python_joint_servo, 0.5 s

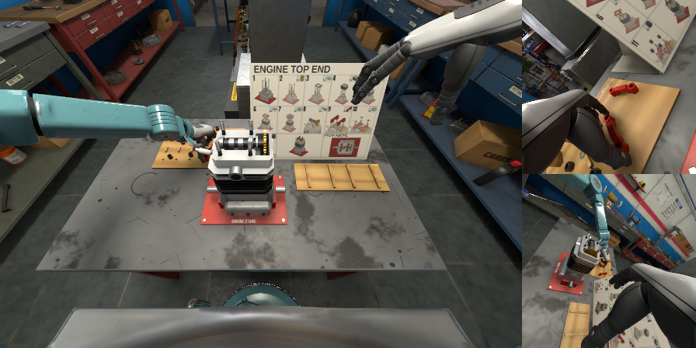R joints 123 67 -79 117 115 -76 -4, 431 -216 329, 0 0 -100, 50 87 0, 96, tips 16 -12 123, 21 105 124, 4 106 126. L joints 108 38 -124 93 59 -32 56, 612 186 28, 0 0 -100, -93 36 0, 52, tips 15 -1 125, 15 -94 126, 6 -43 74. Torso joints 214. Base. Head 0 55. Camera 181 0 496, 57 0 -82, 0 -100 0
right.servo_j([2.154, 1.172, -1.380, 2.048, 2.014, -1.321, -0.073])
right.gripper.move(0.096)
right.move_thumb(0.016, -0.012, 0.123)
right.move_index(0.021, 0.105, 0.124)
right.move_middle(0.004, 0.106, 0.126)
left.servo_j([1.890, 0.671, -2.161, 1.616, 1.021, -0.556, 0.984])
left.gripper.move(0.052)
left.move_thumb(0.015, -0.001, 0.125)
left.move_index(0.015, -0.094, 0.126)
left.move_middle(0.006, -0.043, 0.074)
torso.move(0.214)
base.move(0.000, 0.000, 0.000)
head.move(0.001, 0.959)

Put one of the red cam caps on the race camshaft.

right.move_thumb(0.016, -0.013, 0.123)
right.move_index(0.021, 0.106, 0.124)
right.move_middle(0.004, 0.107, 0.126)
left.gripper.move(0.032)
left.move_thumb(0.016, -0.015, 0.125)
left.move_index(0.016, -0.081, 0.127)
left.move_middle(0.006, -0.043, 0.072)
head.move(-0.001, 0.960)
